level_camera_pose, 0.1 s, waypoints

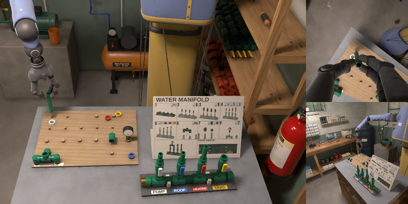R -459 1099 1220, 5 100 2, 82 -5 57, 8, tips 0 -15 176, 15 14 178, -15 16 178. Base. Camera 2092, 3 68 73, 100 -5 0
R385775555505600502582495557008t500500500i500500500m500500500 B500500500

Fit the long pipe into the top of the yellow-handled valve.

R402770547505600503582495557000t500503499i500499499m500497499
